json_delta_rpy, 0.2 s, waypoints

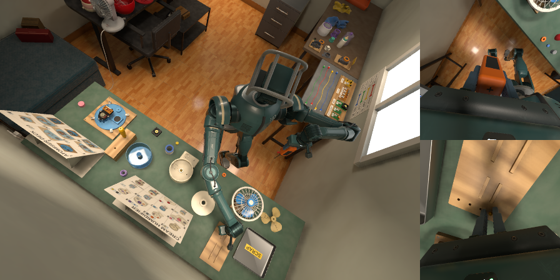R 625 -204 25, 0 0 -100, -3 -100 0, 13. L 272 160 321, 0 1 -100, -25 -97 -1, 42. Base. Camera 560 -513 1273, -36 23 -91, 16 97 18

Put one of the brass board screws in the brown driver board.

{"right": {"position": {"x": 0.1, "y": -0.1, "z": -2.2}, "grip": 0.09}, "left": {"position": {"x": -0.1, "y": -0.1, "z": 1.0}, "grip": 0.29}, "base": {"forward": -0.2, "left": -0.1, "turn_left": 0.0}}
